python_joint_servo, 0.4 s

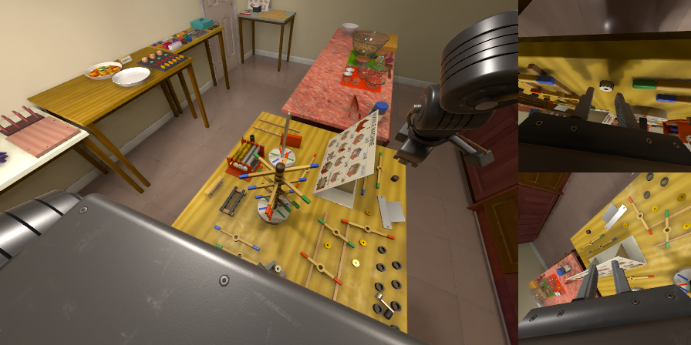R joints 129 16 -124 117 -74 0 117, 547 -223 420, 41 -29 -86, -81 32 -49, 26. L joints -22 9 -71 111 59 -34 -19, 223 -3 30, 65 -27 -71, 38 92 0, 38. Torso joints 934. Base. Head 22 54. Camera 118 28 760, 55 22 -81, 37 -93 0
right.servo_j([2.246, 0.276, -2.161, 2.042, -1.294, 0.006, 2.034])
right.gripper.move(0.026)
left.servo_j([-0.382, 0.156, -1.242, 1.936, 1.034, -0.590, -0.332])
left.gripper.move(0.038)
torso.move(0.934)
base.move(0.000, 0.000, 0.000)
head.move(0.384, 0.942)

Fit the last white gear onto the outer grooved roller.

left.servo_j([-0.369, 0.161, -1.237, 1.904, 1.006, -0.588, -0.289])
head.move(0.383, 0.942)
